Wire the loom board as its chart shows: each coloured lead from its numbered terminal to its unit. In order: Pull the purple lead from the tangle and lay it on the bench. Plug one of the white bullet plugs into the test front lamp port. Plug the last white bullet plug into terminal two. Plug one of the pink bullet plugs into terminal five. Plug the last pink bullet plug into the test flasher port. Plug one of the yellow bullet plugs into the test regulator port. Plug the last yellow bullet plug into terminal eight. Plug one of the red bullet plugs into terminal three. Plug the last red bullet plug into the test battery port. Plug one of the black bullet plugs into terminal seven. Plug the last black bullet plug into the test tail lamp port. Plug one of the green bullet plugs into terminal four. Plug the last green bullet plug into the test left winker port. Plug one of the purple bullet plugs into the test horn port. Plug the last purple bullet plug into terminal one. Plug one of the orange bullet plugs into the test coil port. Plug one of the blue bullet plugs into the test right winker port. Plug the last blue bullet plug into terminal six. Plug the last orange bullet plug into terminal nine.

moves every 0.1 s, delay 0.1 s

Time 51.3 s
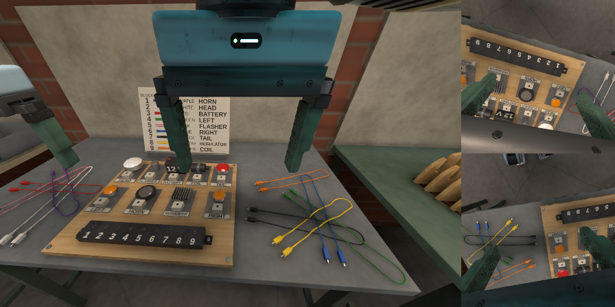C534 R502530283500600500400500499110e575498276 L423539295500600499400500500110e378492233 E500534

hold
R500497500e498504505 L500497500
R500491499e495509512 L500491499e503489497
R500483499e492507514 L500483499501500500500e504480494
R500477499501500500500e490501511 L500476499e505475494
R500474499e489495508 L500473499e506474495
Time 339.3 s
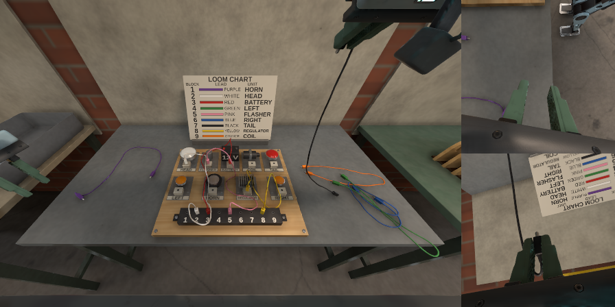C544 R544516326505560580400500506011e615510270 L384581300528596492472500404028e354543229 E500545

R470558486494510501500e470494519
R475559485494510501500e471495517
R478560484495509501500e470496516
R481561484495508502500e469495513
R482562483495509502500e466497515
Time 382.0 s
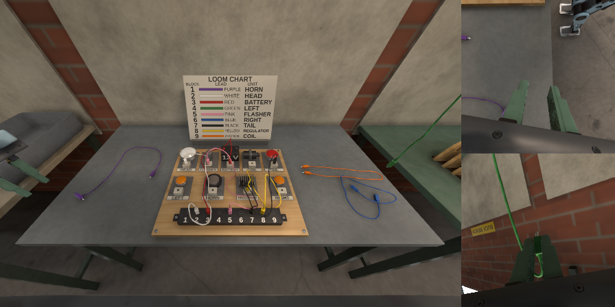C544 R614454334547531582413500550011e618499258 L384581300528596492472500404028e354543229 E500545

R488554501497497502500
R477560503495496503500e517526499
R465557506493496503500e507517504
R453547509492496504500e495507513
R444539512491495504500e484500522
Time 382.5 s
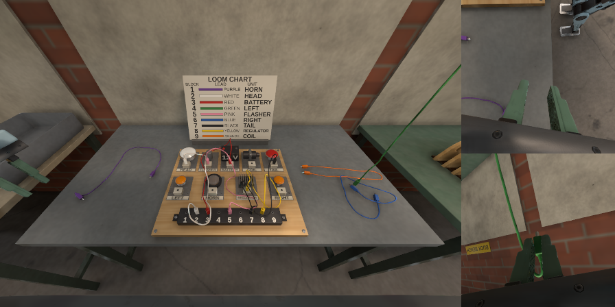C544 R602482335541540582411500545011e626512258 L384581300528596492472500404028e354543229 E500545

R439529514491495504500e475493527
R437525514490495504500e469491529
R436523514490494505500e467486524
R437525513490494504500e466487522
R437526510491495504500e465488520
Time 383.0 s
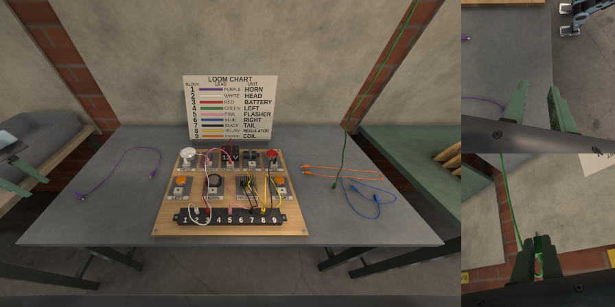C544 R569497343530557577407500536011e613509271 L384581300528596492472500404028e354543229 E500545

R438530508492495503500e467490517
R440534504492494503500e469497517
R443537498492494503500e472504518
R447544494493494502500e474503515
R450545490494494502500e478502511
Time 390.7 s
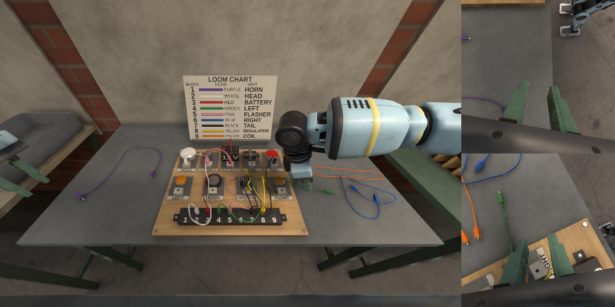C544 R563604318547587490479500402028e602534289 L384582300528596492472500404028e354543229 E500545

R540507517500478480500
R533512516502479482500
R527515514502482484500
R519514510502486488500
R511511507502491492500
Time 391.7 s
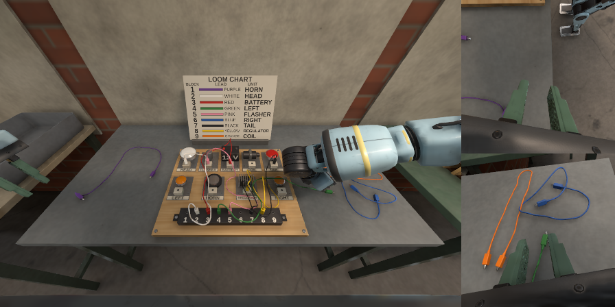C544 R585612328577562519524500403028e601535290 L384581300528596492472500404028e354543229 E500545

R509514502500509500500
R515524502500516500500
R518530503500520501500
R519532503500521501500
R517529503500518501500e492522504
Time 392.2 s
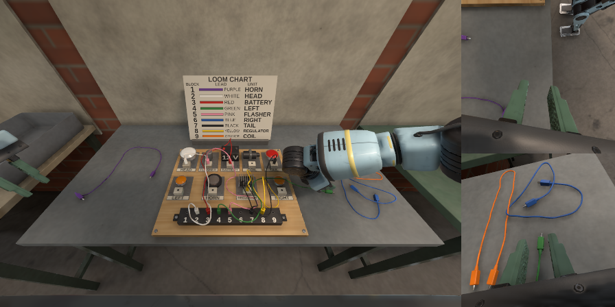C544 R591621329579562502503500400028e600543291 L384581300528596492472500404028e354543229 E500545

R511526501500511500500
R506522501500505500500
R503516500
R502508500501500500472
R501503500
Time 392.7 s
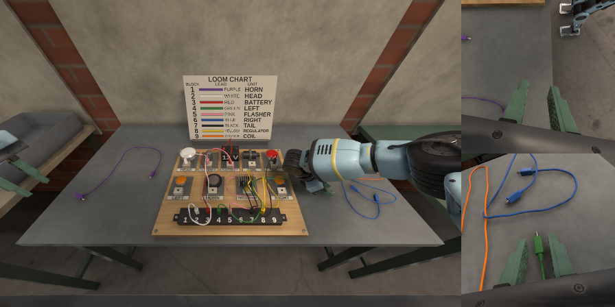C544 R597634329577562487484499401028e597553292 L384581300528596492472500404028e354543229 E500545

hold
hold
hold
hold
R497491499500501502500
R493479499500502504500
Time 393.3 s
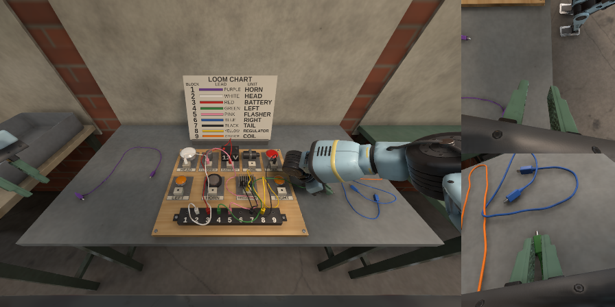C544 R597634329577562488484500401011e597553292 L384581300528596492472500404028e354543229 E500545

R488462499501504507500
R484451498502506509500e513468494
R480442499503507511500e513464492
R476440498503507512500e511467491
R469443498503508513500e504467493
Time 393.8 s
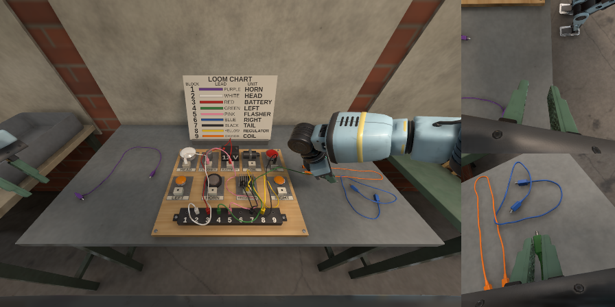C544 R588610329565574484475501403011e603539289 L384581300528596492472500404028e354543229 E500545

R461448497504509514500e496466496
R451456497505510516500e492471498
R442463497506510517500e489480500
R437477497507510517500e486489504
R432486497508511517500e484496507
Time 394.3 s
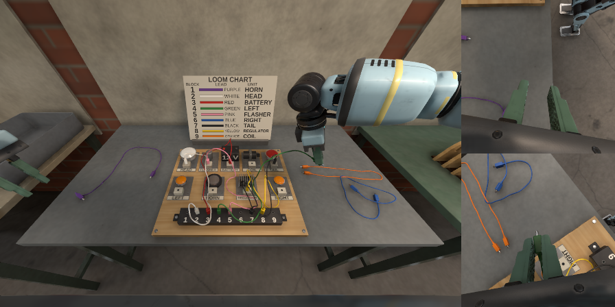C544 R564586327539590483459500409011e601524287 L384581300528596492472500404028e354543229 E500545

R429492497508511517500e480498509
R429495498509510516500e480498508
R429496498510510516500e478502510
R429496498510510516500
R429495499511510515500
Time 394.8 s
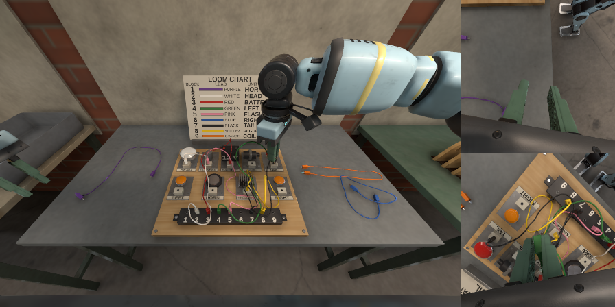C544 R526582326509599494442500418011e591523292 L384581300528596492472500404028e354543229 E500545

R430495500512510515500
R428494500513510515500e468497507
R429494500513510514500e464494505
R430494500514511513500e460492503
R430495500514511513500e458496502
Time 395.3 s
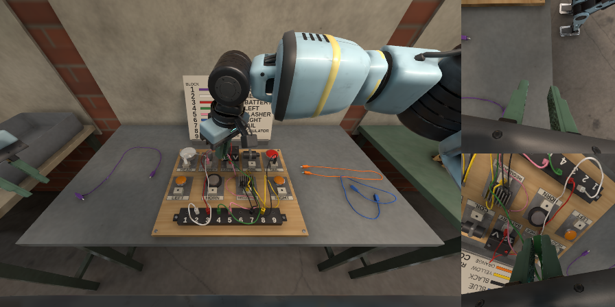C544 R489578325485597516428500431011e574521296 L384581300528596492472500404028e354543229 E500545

R431500501515510513500e453497500
R435512501515510512500e452504499
R446529501514509510500e456511499
R459546501512507508500
R475557502510505506500
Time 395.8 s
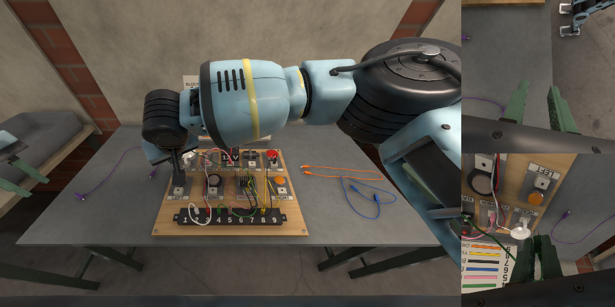C544 R457585325472586543416500446011e550522296 L384581300528596492472500404028e354543229 E500545

R487562502507503505500e480536503
R494558501505502503500e487534502
R496548500503501502500e488528500
R498537500
R500528500501500500500
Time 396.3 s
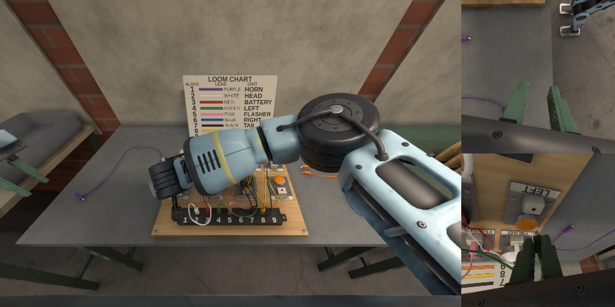C544 R450614325469579553413500450011e539538296 L384581300528596492472500404028e354543229 E500545

R501515500
hold
hold
hold
R500503499502500501500
R499506499504500502500
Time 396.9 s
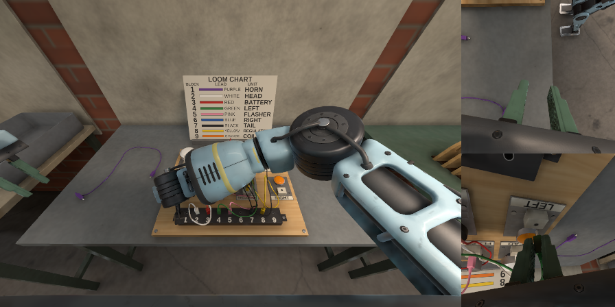C544 R451619325469579553413500450011e538543296 L384581300528596492472500404028e354543229 E500545

R500508499503500502500
R500508499
R500508500
R499509500
R499510500
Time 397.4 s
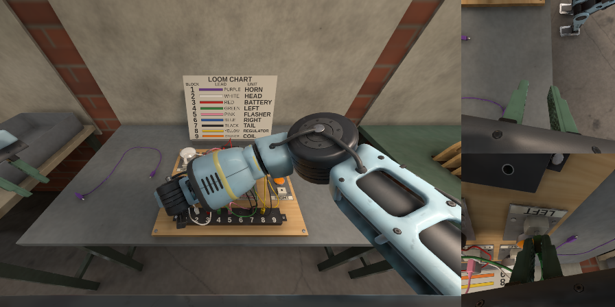C544 R451622325468576556413500450011e538547296 L384581300528596492472500404028e354543229 E500545

R499512500
Re501510500
hold
R499504500
R499501500e504506501
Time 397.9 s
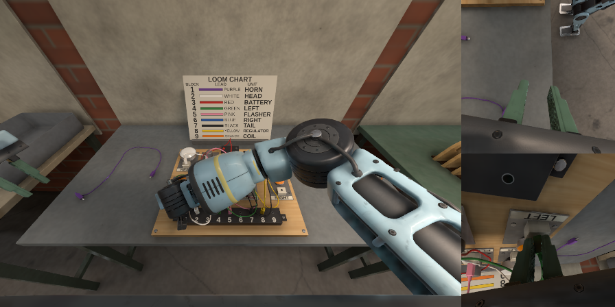C544 R450624325467575557413500450011e538549296 L384581300528596492472500404028e354543229 E500545

hold
hold
hold
hold
R499501500500500500510
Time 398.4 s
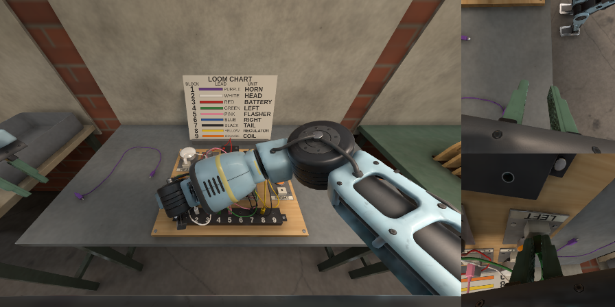C544 R450624325468576556413500450011e539550296 L384581300528596492472500404028e354543229 E500545

hold
hold
hold
R501498499 L501500501500501500500
R504490495 L503503506500504500500
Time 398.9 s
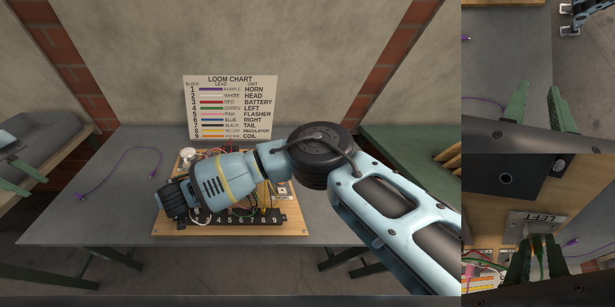C544 R450624325468576556413500450021e539550296 L384581300528596492472500404028e354543229 E500545

R507481491 L506506511500508500500
R512471489498503499500 L511510520500514500500e505491526
R518464489496507498507 L516514527500519500500e509489537
R530461491493514497500 L520518534500524501500e514488546
R543464493490519496500 L521521537500527501500
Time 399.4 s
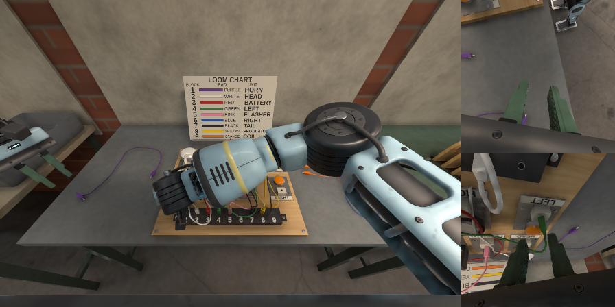C544 R457611320473579555410500456028e543542298 L390587310526595485450500413028e356540240 E500545

R556471494489520497500e535476503 L522519540501528500500
R563482493489520497500e542481502 L522519539501527500500
R567489492489520497500e546487500 L522520539501527501500
R567491491489520498500e550492498 L522520539501528501500
R567492491489520499500e553495495 L521520539501528501500
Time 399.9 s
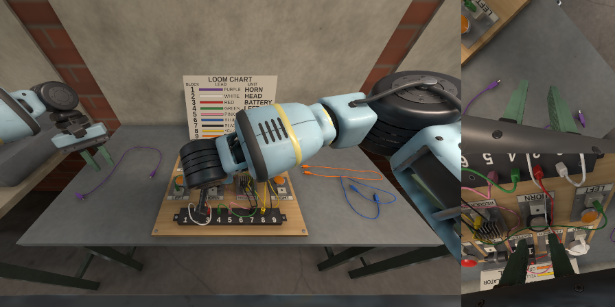C544 R488599316496589545400500491028e563531299 L401597331515596475414500449028e370538267 E500545

R568493491489520500500e556496491 L521521539501528501500
R566492491489519501500e557496486 L520523538501527500500
R566492490489519501500 L518528536501526500500
R566490490489520502500 L515530530501523501500
R566492490489520503500e559501469 L511533523501520501500e545520521
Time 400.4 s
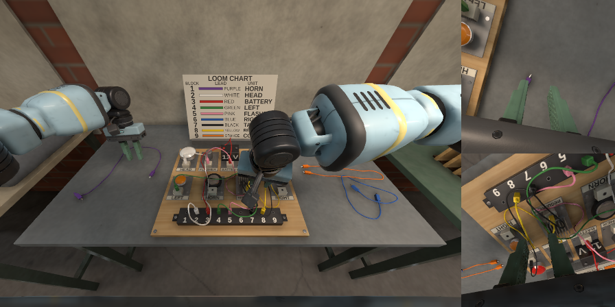C544 R523593310507596526403500526028e593528292 L412609350502596471400501497028e394544289 E500545

R565491490490519504500e557500463 L507527516501514501500
R565491491490519504500 L503519509501509501500
R564492490490519505500 L500512503
R563491491491519505500
R563491491491520506500
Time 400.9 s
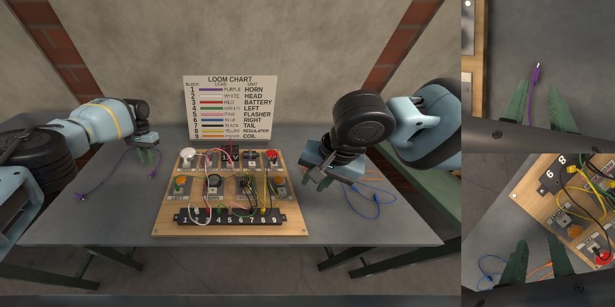C544 R557589306503600506418499558028e623531272 L415620356495596472401500516028e411553296 E500545

R563491491492520507500 L500500500500500500500
R563491491493519507500e530510449
R562491492493519507500e522509452
R559491493493519508500
R557493493494519509500
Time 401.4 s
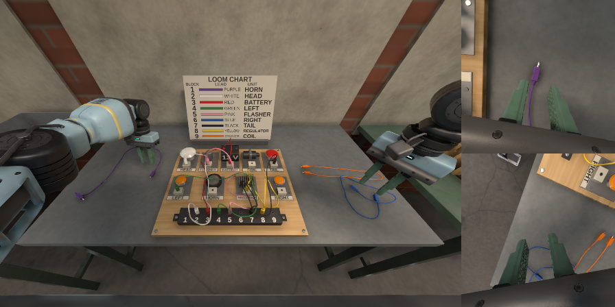C544 R591584302489599494444499583028e641538245 L415620356495596472401500516028e411553296 E500545

R549496494495518509500
R541497495496517508500
R529498497497513506500
R518499499498509503500
R509500500499504501500
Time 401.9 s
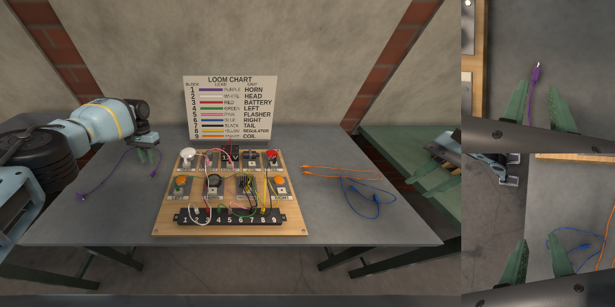C544 R613582299472596492471500596028e645543230 L415620356495596472401500516028e411553296 E500545

hold
R500500500500500500500
hold
L500501500
L500508497501501500500
L501516494501502500500
L501522492501503500500
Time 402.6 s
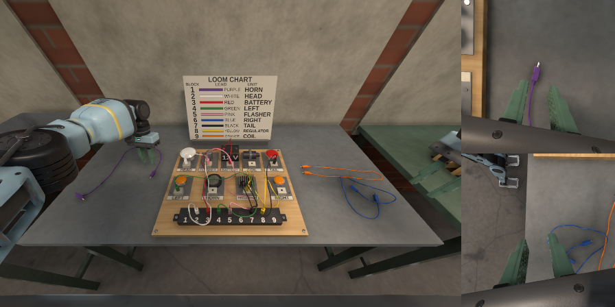C544 R614582299471595492473500596028e645543229 L415622356495596472401500516028e410553296 E500545

L501525493501503499500
L500523494
L500519496
L500512498
L500507499
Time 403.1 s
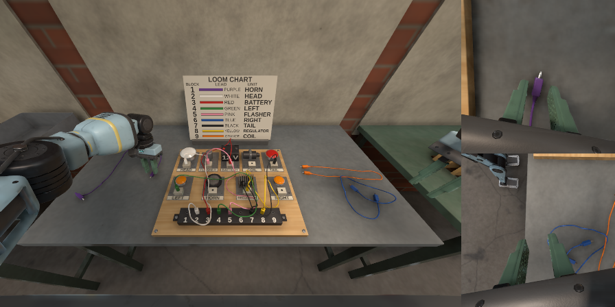C544 R614582299472596492473500596028e645543229 L415633353495596474402500520028e406558294 E500545

hold
hold
L500500500500500500472
hold
hold
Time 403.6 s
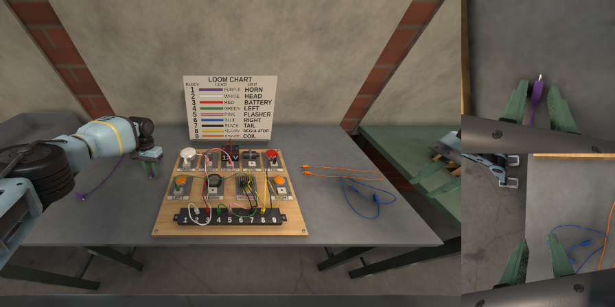C544 R614582299472596492473500596028e645543229 L415635352495596474402500520027e407559294 E500545

hold
hold
hold
L500490500500503500500
L500479499500506500500
R500500500 L498464497500510500500e483475496
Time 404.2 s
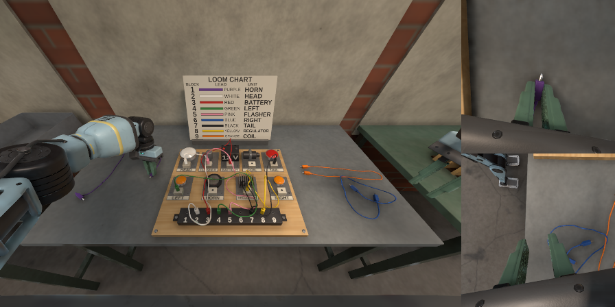C544 R614582299472596492473500596028e645543229 L415634352494596474402500521011e406559294 E500545

L497455494500515500500e479468494
L496451490500521500500e476467490
L495455487500525500500e476471487
L493467485500527500500e477477485
L493478484500528500500
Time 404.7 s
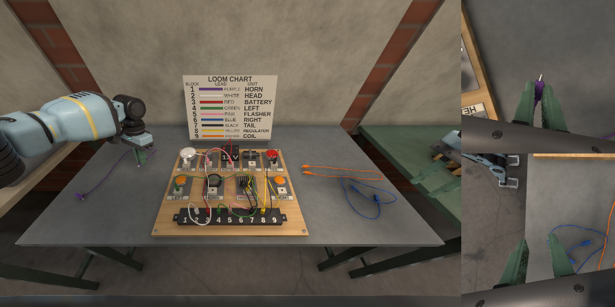C544 R614581299471595492473500596028e645543229 L413611348486596478414500551011e395543289 E500545

L493490483499528500500
L493497482500528500500
L493502482500527500500
L493505482500528500500
L493511482500528500500e481498482
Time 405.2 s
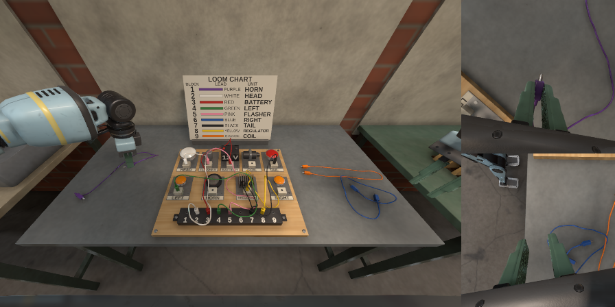C544 R614581299471595492473500596028e645543229 L409606339477596487451500587011e383538280 E500545

L493517482500527500500
L494531485500524500500
L496544490500519500500
L498546495500512500500
L499541498500506500500
